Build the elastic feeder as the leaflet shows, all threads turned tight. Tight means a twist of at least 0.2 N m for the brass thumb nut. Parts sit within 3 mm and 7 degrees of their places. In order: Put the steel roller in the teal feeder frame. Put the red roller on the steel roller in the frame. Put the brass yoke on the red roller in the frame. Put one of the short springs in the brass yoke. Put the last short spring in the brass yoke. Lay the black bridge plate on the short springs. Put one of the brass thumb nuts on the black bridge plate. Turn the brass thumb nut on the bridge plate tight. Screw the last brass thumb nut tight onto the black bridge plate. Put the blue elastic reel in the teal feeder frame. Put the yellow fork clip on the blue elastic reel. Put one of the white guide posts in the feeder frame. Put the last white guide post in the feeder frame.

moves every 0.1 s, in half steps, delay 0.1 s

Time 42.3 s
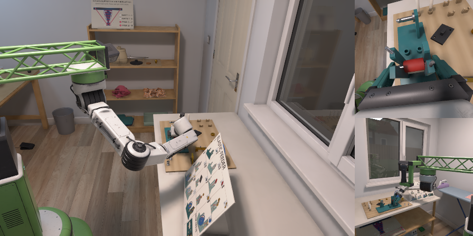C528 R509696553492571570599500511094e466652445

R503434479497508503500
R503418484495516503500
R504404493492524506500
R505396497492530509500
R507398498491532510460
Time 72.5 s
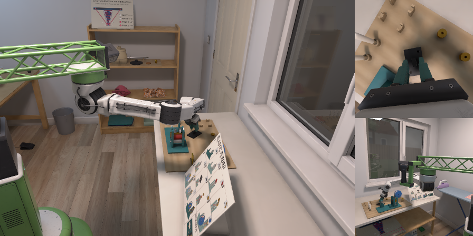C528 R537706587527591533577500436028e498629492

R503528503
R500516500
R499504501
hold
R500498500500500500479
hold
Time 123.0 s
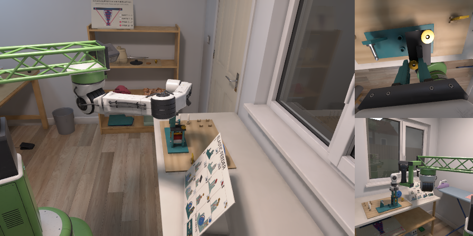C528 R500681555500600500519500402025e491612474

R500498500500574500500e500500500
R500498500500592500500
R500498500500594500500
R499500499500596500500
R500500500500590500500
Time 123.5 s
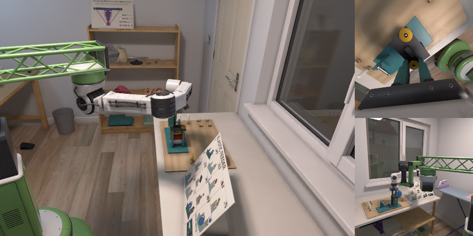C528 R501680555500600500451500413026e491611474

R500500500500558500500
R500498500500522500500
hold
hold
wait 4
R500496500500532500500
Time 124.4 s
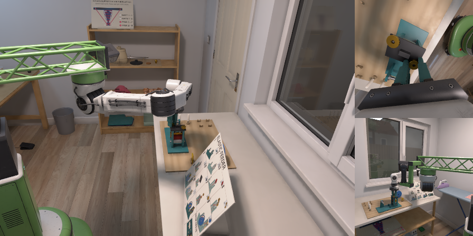C528 R500680555500600500425500434025e491609474

R500496500500556500500
R499498501500542500500
R500498503500516500500
hold
hold
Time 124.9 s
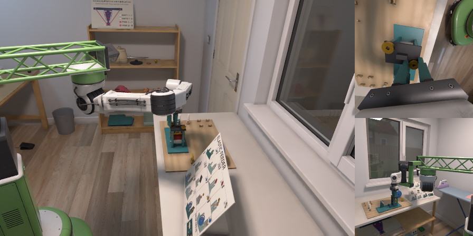C528 R500680555500600499410500456025e491608475

R500498500501500499510
R500498500501500499507
hold
hold
hold
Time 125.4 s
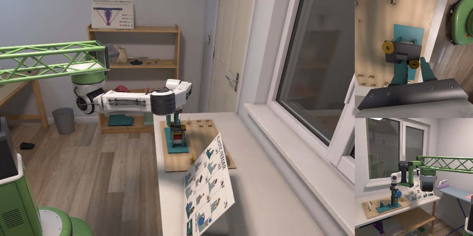C528 R500680555500600500410500457035e491608474

R500500500
R500488500
R500468500
R512456495493502499518
R536458486484506497500
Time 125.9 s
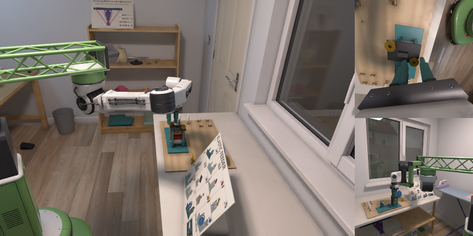C528 R501676555501600499410500457032e490606474

R561472479477510493500
R582490471471512490500
R594502469468514491500
R600506465468514491500
R600508465470512489500
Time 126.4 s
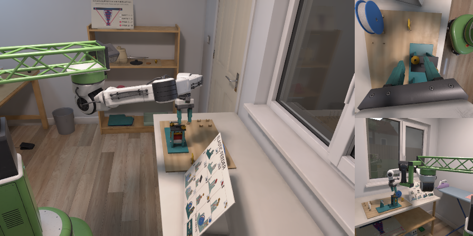C528 R523672547505596472405496468050e493598487

R600508465470512489500
R599508467470512489500
R599508467470512489500
R599510467468512488500
R597514468467512489500
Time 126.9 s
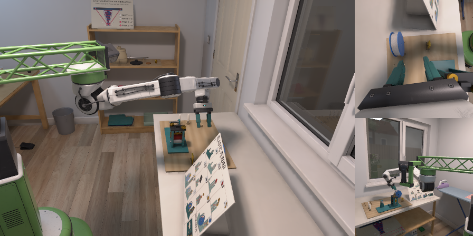C528 R547674539508585449402497479050e496601501

R585520473471512490500
R562532478475510492500
R537540485480506493500
R517540493
R504532498497500497500
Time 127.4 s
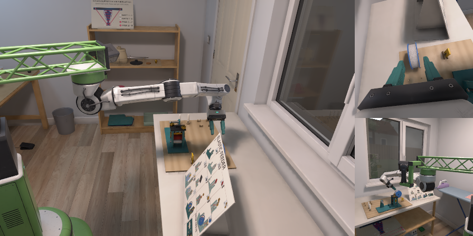C528 R564681533508571430401499489050e498614522

R501518499
R499510501
R500504500
R500502500
hold
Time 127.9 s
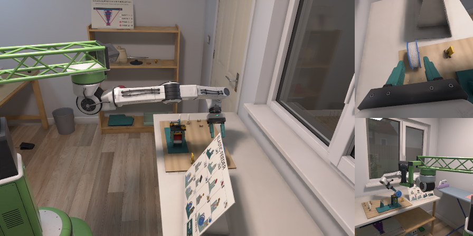C528 R564685533508571430401500489050e498618524

hold
hold
R500500500
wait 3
R499516489
R500532479499500501500
R503540473
R503538476
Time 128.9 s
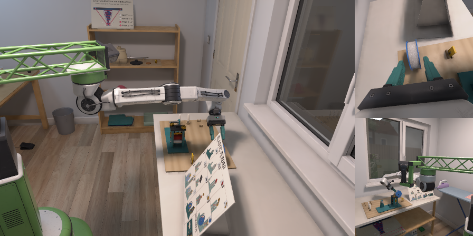C528 R564689531508570430401500488050e499620523

R502530480
R500520484
hold
hold
hold
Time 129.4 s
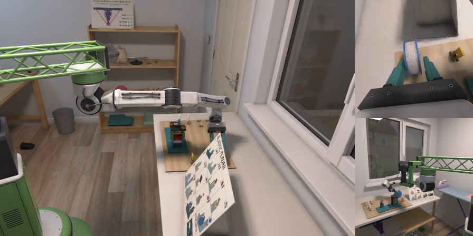C528 R564696526508570429401499489050e499624521

R500500500500500500475
hold
hold
hold
hold
hold
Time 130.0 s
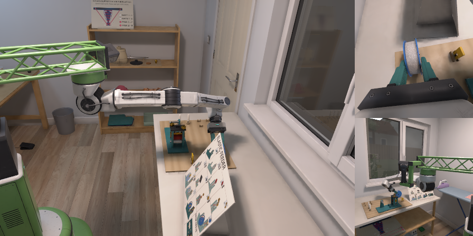C528 R564696526508570429401499489034e499624521

hold
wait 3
R500478500
R500458500
R500438500
R499426499
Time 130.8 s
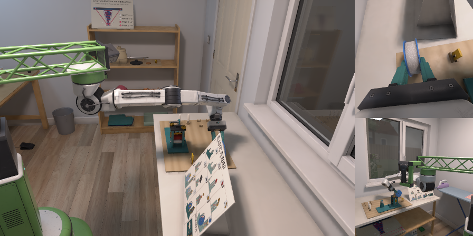C528 R565692526508571430401500488034e499621520

R499408499
R500396500
R497392503
R492394506
R477400517
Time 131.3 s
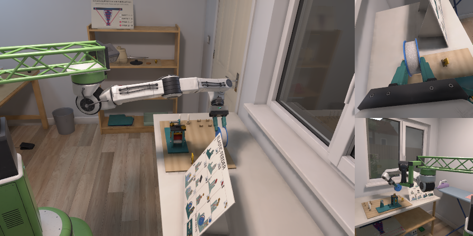C528 R564667526508571430401500488034e498606517

R462410531
R444436549
R429462563
R421488569
R419504570500500500500
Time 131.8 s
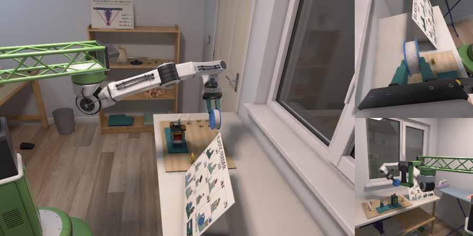C528 R553648536508570430401500488034e494592517

R418514569
R417516570
R417516570
R419516570e493498544
R419516570e488492550
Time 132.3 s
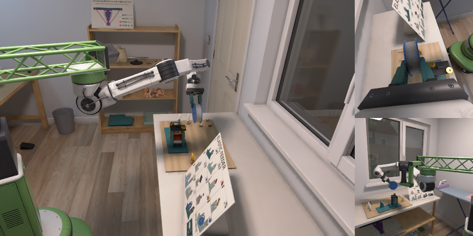C528 R531650555509570430401500488034e493591523

R419514570e485496553
R418514569e485502556
R418514569e484504558
R418516569e481506561
R421522569e480514562
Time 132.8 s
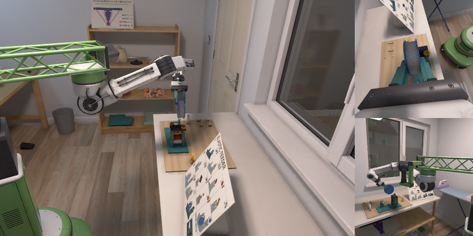C528 R509655574508570430401500488034e489590538

R423532566e480520562
R431546560e474518565
R447566544e482532556
R466586529e493550542
R487592512
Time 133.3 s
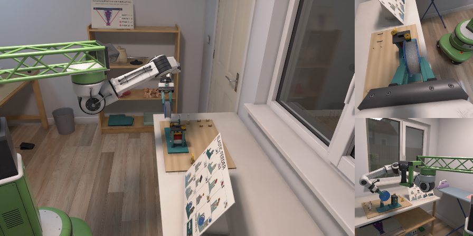C528 R490668591508570429401500488034e484599556

R495584503
R500564500
R500544500
R500524500
R500512500
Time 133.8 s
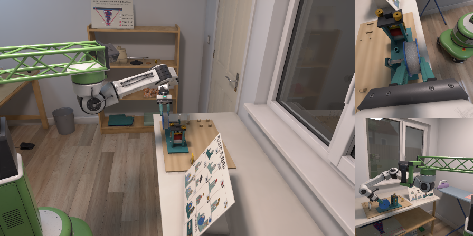C528 R489686592508570429401500488034e484608559

hold
R500500500
hold
R500500500
hold
hold
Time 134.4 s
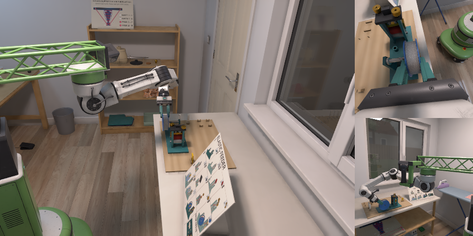C528 R489688592508571430401500488034e484609560

hold
R507498498
R517498496500502500500
R521498497
R521498500
R529498504
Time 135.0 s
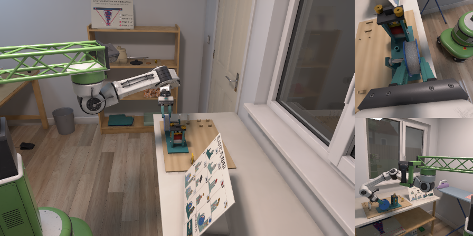C528 R492688592507571430401500489034e485610559

R540500503
R544500504
R541500505
R531500504
R520498502
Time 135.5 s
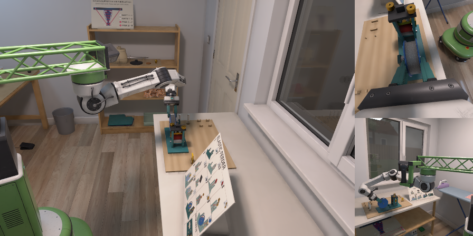C528 R502688594507571430401500489034e484612561

R510498498
hold
R501500499
hold
R501500499499500499510
R501500499500500500508
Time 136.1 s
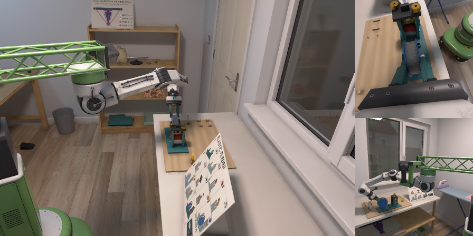C528 R504688594507571430401499489034e484613561

hold
hold
R499496501
R498480514501498499500
R495462527
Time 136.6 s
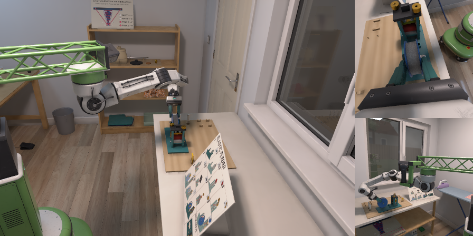C528 R504687594507571430401499489042e484613561

R495440530500494500500
R499422523499488499500
R502404507499478499500
R505402488500472500500
R514418459500468500500
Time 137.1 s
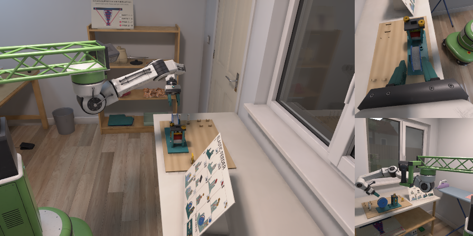C528 R504668599516571431403500477042e480602563

R520442438500464500500
R523466419499462501500
R523482411499462501500e523448398
R524494406499462501500e531472386
R525498405500462500500e529482379
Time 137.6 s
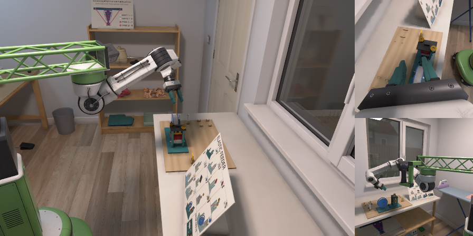C528 R509656580538571441416500446042e484582542

R524498404500462500500e526494371
R524498404500462500500e520504366
R524500404500462500500e511512360
R522500405500462500500e504522354
R522500405499462501500e492526349
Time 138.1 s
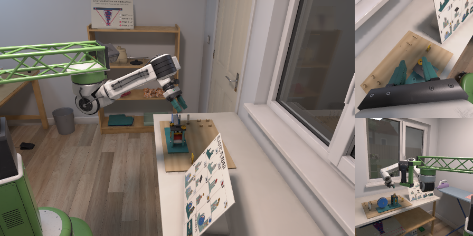C528 R516656554557571458441500419042e489581507

R524498404500462500500e475530341
R522500405499462499500e460540340
R521502407499462499500e442542342
R521512412500462500500
R519524418500462500500
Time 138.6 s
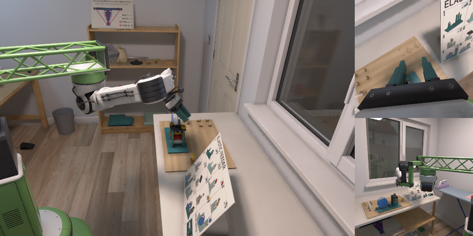C528 R521657529568571481473500404042e481590465

R514548433500462500500
R511570448500462500500
R507590471500466500500
R502602489500472500500e482566466
R500602500500476500500e494564479
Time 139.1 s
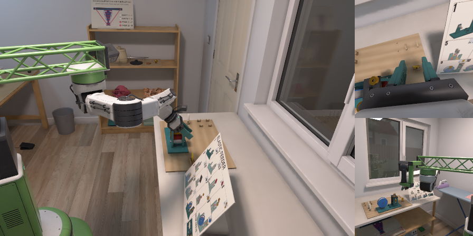C528 R525674515571571504506500400042e462602439

R499592501500480500500e498562487
R499572501500488500500e499550492
R499550501500494500500
R500526500
R500512500
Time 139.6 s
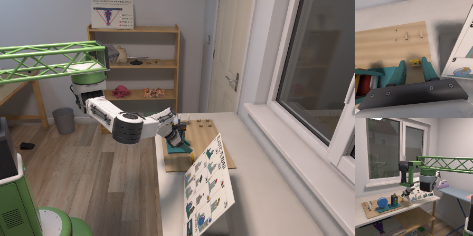C528 R525694516570570513519499402042e462617436

hold
R500502500
hold
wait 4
R499502501501506501500
R500506503501512501500
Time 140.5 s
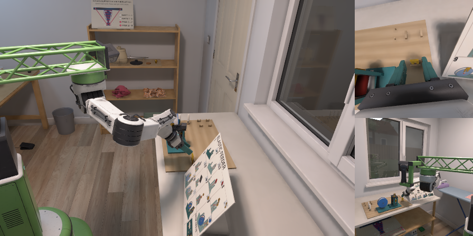C528 R525695516570570513519499402042e462618436

R504522504500510500500
R509538502500506500500
R510544501e510532509
R507540501
R504532501
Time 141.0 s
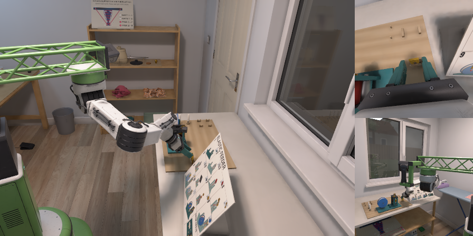C528 R526702516570571509512500401042e465626438

R504522501
R503510500
hold
hold
R500500500500500500477
hold
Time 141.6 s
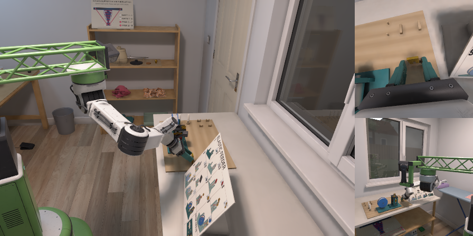C528 R527707516570571509512500401042e465630438

hold
hold
hold
hold
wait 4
R500480500
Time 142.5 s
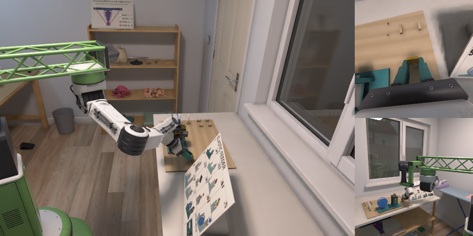C528 R527707516570571509512500401027e465630438

R500458500
R499444499e500450497
R500436500
R500418500
R500402500e490422502
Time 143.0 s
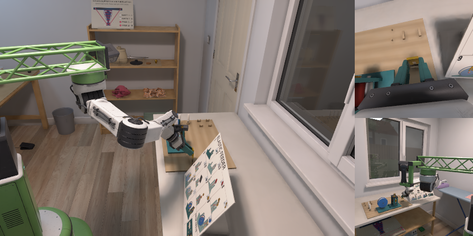C528 R527696516570571509512500401027e465621438

R496396507e489416504
R493400520e497422516
R483412541
R473428564
R465452581
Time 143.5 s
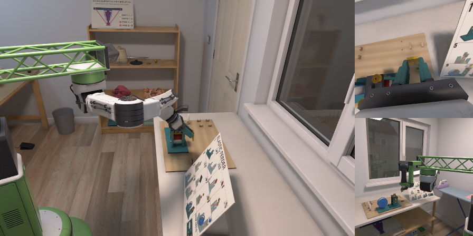C528 R525671521570571509512500401027e464601440

R460472590e566480580
R459484595500502500500e572482593
R456490598
R458492599
R459494597
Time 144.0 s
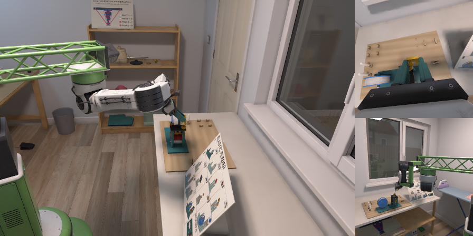C528 R515663545570571508512500401027e481596461

R458494596
R458494596
R458498596e532500624
R458506596
R462522589499500499500
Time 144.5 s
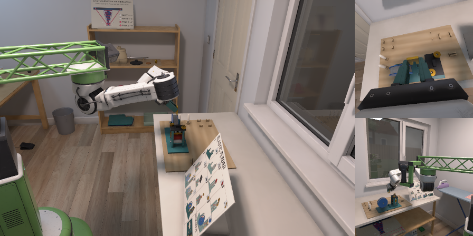C528 R504661571570571508511500401027e494597493

R467544577
R479564545
R491574516
R500564500
R500544500
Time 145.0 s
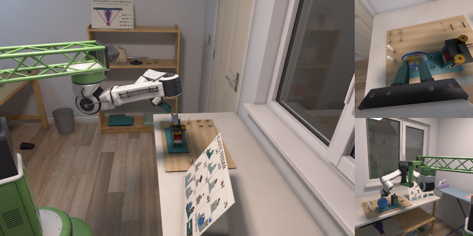C528 R497674587571571507511499401027e498607516

R500524500
R499512499
R500504500
R500502500
hold
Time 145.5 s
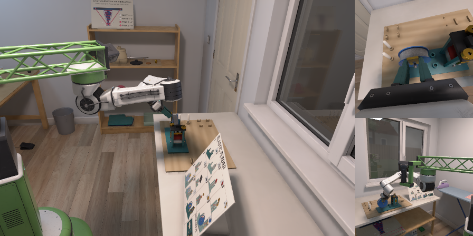C528 R497681587570571508511499401027e498611517

hold
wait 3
R500508500
R500518500
R500522500
R499520499501498501500
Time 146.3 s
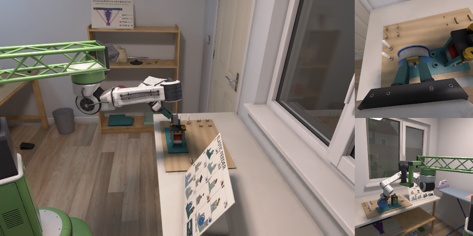C528 R497683587570571508511500401027e499613518

R500526500
R500532500500500500500
R500530500
R499520499
R499510499
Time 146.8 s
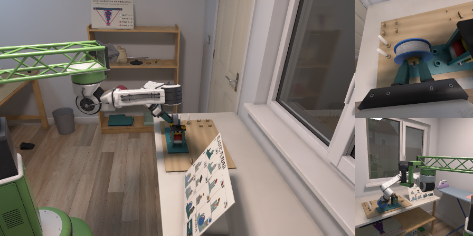C528 R497691587570571508512500401027e499618518

hold
hold
R500502500500500500510
R500502500500500500507
hold
hold
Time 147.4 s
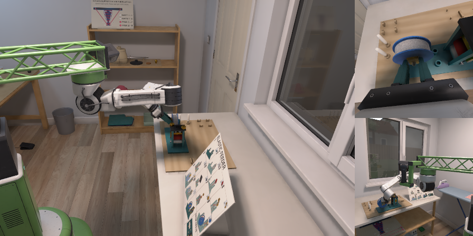C528 R497692587571570509512500401027e499619519

hold
hold
R494486498
R486468498500498503500
R481444497498494506497e498454487
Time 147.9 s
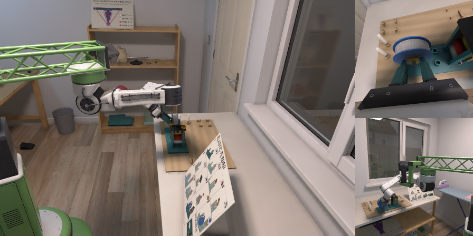C528 R496690587570571509512500401034e499618519

R483424498492488509500
R489414504489482512500
R496414507487476518500
R504430514487472521500
R510456525487470521500
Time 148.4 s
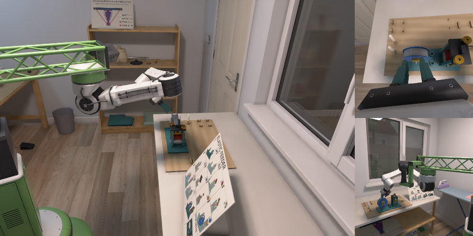C528 R494670588560579513528494404031e497603512

R518484534484472521500
R524506540484472521500
R527520545486470519500
R527530548487470521500
R529534549486470522500
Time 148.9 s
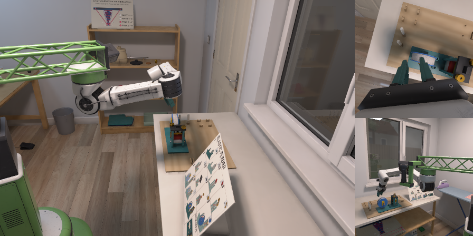C528 R499669598540591515554490416031e497603510

R530534548486472519500
R528534546486472519500
R527534548486470519500
R528534546486470519500
R528534546486470519500
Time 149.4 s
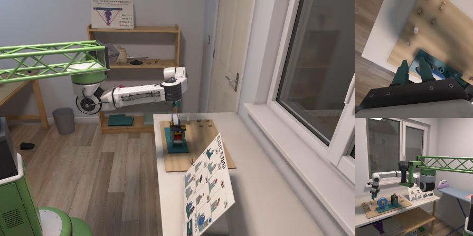C528 R507679611517598509576492435031e498614522

R528534544487472521500
R524532540487474518500
R516534527491480513500
R508538512496490507500
R504532501499496501500
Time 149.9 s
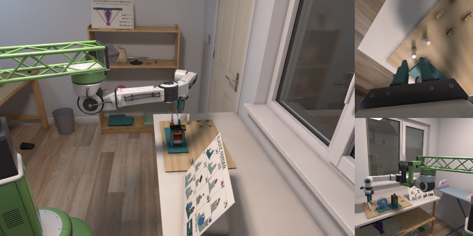C528 R513688620500600500589500454031e495623539

R500518500
R500506500
R500502500
hold
R499500499
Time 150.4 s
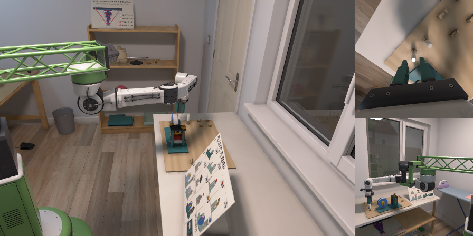C528 R513692620500600500589500455031e494626541

hold
hold
R500500500
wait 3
R499520501
R500538503
